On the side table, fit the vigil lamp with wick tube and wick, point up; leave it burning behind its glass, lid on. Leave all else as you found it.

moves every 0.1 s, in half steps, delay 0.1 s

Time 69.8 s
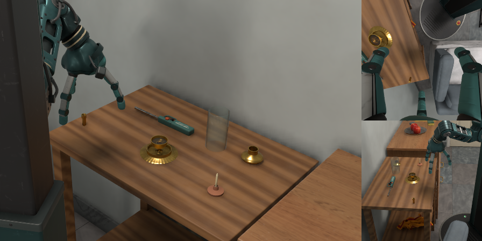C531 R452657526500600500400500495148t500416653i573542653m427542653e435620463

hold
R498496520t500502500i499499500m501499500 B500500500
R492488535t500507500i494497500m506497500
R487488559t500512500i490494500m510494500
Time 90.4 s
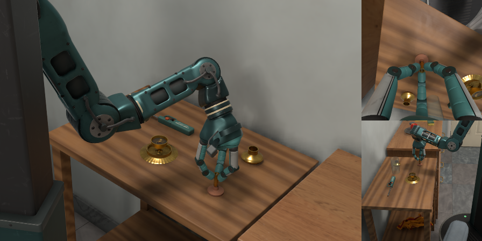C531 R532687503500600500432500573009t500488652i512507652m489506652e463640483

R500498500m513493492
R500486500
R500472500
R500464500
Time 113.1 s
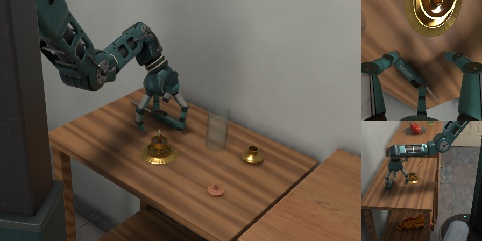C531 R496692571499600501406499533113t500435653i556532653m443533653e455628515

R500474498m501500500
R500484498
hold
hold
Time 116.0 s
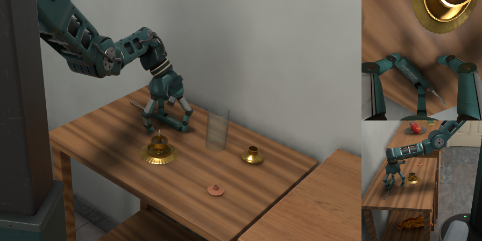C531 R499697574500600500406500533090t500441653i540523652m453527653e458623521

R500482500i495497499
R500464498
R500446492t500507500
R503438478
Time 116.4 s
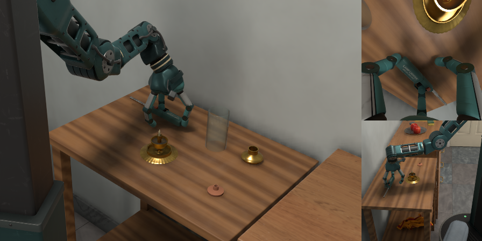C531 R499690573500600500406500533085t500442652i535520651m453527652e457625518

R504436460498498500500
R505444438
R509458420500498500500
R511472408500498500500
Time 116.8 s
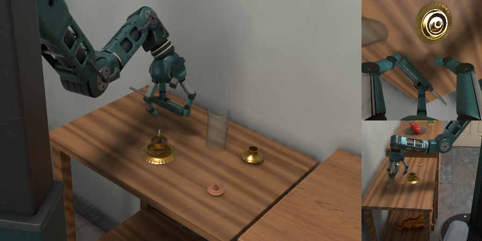C531 R500678561500600500405500531085t500442652i535520651m453527652e455633508

R515482403500498500500
R521488402500498500500
R529490404498496500500
R538490408
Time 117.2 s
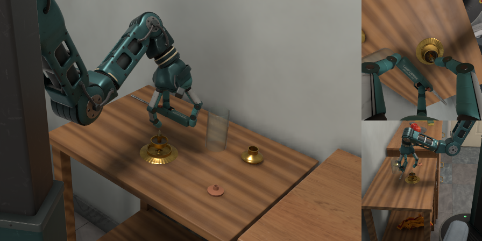C531 R506674537500600500404500529085t500442652i535520651m453527652e453640493

R547490412498498500500
R555490416500498500500
R562490421500498500500
R565496426498498500500
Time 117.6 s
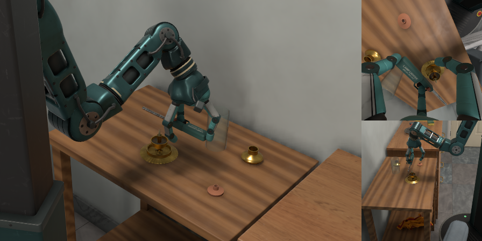C531 R516673521500600500404500528085t500442652i535520651m453527652e455642485

R564506432
R553520442500498498500
R540534457500498498500
R524538472
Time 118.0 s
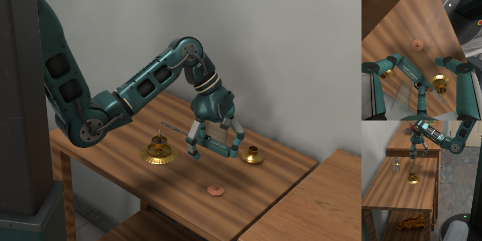C531 R528678508500600500404500526085t500442652i535520651m453527652e458642481

R513534486
R505524497
hold
hold
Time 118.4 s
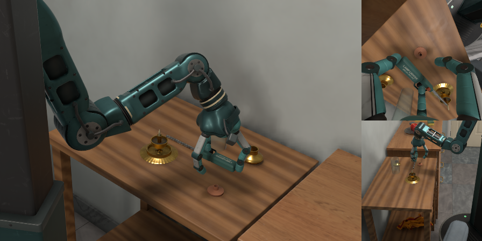C531 R530682507500600500404500526085t500442652i535520651m453527652e457642479

hold
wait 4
Rt500516500i490494498m520488497
Rt500529496i475486491m535479490
Rt500539491i466480482m547473481
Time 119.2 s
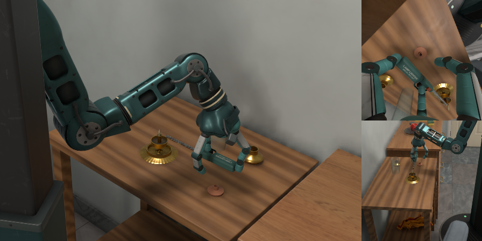C531 R530682507500600500404500526079t500444652i530517650m454527652e457642479

Rt500538491i475485486
Rt500542488i485491492m547472478
Ri497498502
Ri501501504
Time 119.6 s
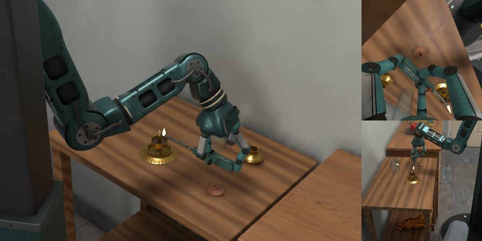C531 R530682507500600500404500526051t500447652i500500636m457525652e457642479

hold
Rt500540489i500500499
R497500505
R493500513500498500500
R490500518
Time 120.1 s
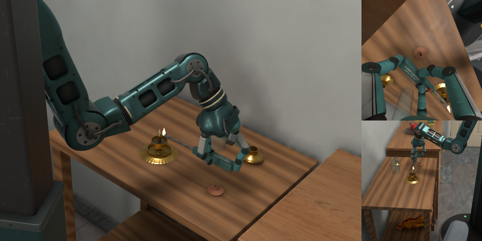C531 R529682508500600500403501526052t500448652i501500638m457525652e457642480

R490500520i501500501
R493500515502500502500
hold
hold
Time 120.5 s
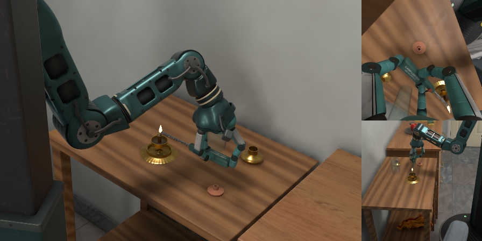C531 R527682511500600500403500526052t500448652i501501639m457525652e457642481

hold
hold
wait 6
R500500502
hold
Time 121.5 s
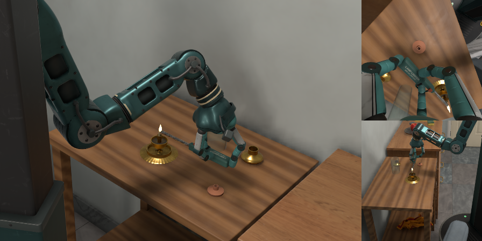C531 R527682511499600500403499526052t500448652i501501639m457525652e457642481

hold
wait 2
R505500495
R513500488
R517498487
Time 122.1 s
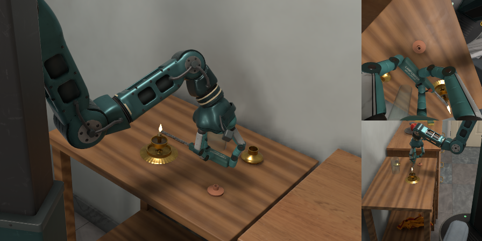C531 R528682511499600500403499525052t500448652i501501639m457525652e458642481

R515498487
R510500490
hold
hold
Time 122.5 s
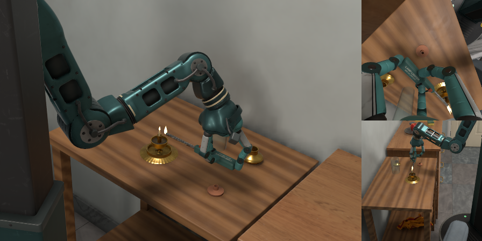C531 R531682508499600500403499526052t500448652i501501639m457525652e459641480

hold
R495492515500508498500t500534492i505503503m541477483
R487484532500516498500t500527495i512507507m533481489
R476474554500518500500t500520497i517510509m526485493
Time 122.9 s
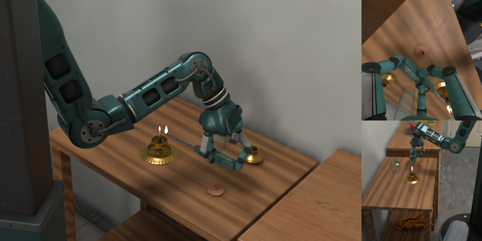C531 R530681510500600500404500529054t500447652i504502640m457525652e459641482

R466468573498514500500t500517498i516509507m522488495
R460466581t500516499i512507505m520489497
R455464585498498502500t500515499i508505503m519490497
R455464585500492502500t500514500i506504502m518490498
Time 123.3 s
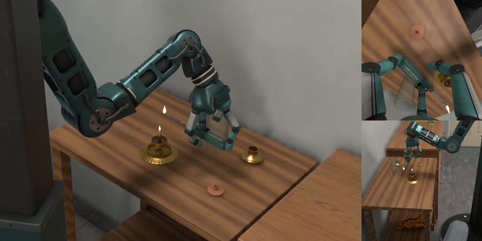C531 R523674526501600499407501537072t500445652i521512649m454526653e461638492

R457464585500492502500t500513499i505503501m517491497
R457470585m516491498
R457482587502500502500t500513500i503502501m516492498
R458504583502504502500t500512499m515492498
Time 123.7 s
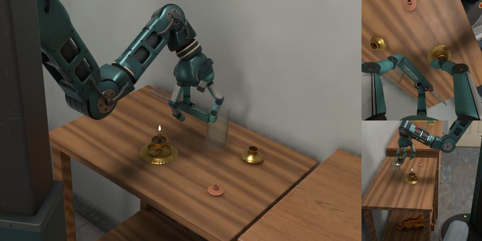C531 R512667547500600499406500533077t500444653i527516651m454527653e460634503

R458524581500506500500i502501500m515492498
R462546574500506500500m515492498
R465562566m515492498
R469572559502498500500
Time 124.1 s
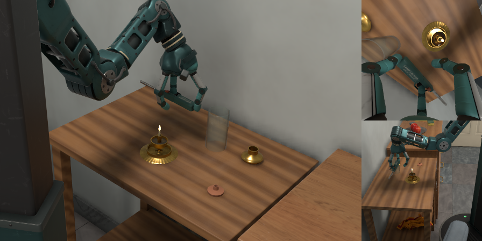C531 R505675561500600498407500537079t500444652i529517651m454527653e458629512

R474574554502496498500m515492498
R481566543502496498500i501501500m515492498
R485554532502496498500t500511499m515492498
R492540519502496500500m515492498
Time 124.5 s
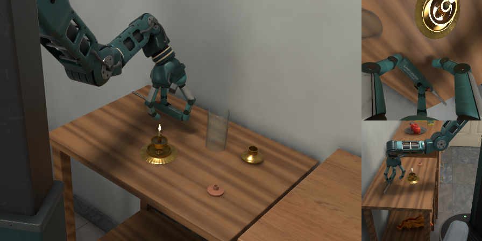C531 R499691573500600499406501534080t500444652i530517651m453527653e457625519

R498530510
R500524502
R500520500
R500512500
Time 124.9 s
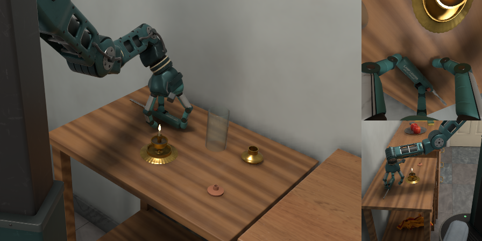C531 R499696574500600499406500533080t500444652i530517651m453527653e458623521

hold
Rm515493499
Rt500512500m515493499
Rt500509500m511495499
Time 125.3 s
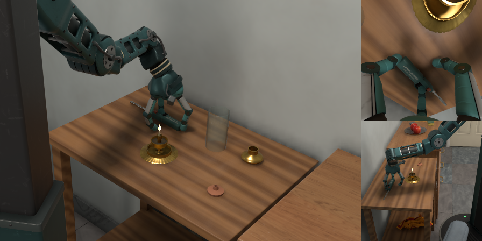C531 R499697574500600500406500533080t500444652i530517651m453527653e458622521

Rt500503500m504498500
Rt500499500m499500500
Rt500499500i501501500
Rt500499500i502501500m499500500
Rt500498500i503502500
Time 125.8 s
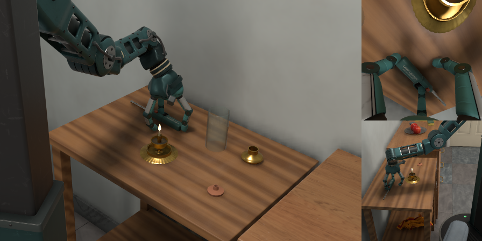C531 R499697574500600500406500533084t500441652i531518651m451529653e458622521

Rt500495500i507504501m496502500
Rt500489500i517510502m491505500
Rt500491500i522513502m491505500
Rt500497500m496502500
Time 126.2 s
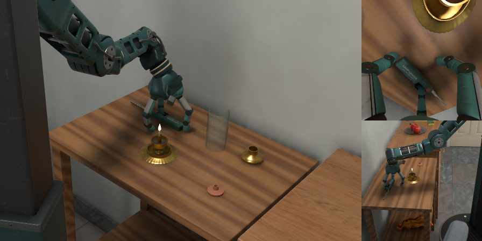C531 R499697574500600500406500533108t500431653i546527653m444533653e458622521

Rt500502500
Rt500504500i504502499m501499500
R500498500
R500484500t500502500
